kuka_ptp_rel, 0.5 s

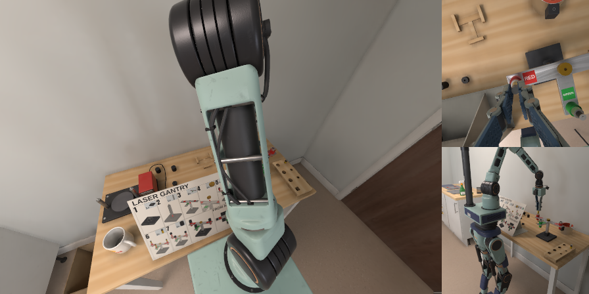R joints -19 22 -49 124 31 40 -52, 409 -157 238, 11 0 -99, 0 -100 0, 12. Torso joints 446. Base. Camera -5 104 785, 65 -27 -71, -38 -93 0

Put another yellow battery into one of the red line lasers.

PTP_REL {A1 1.73, A2 1.42, A3 1.86, A4 0.53, A5 2.10, A6 -1.61, A7 -1.86}
GRIP(0.0)
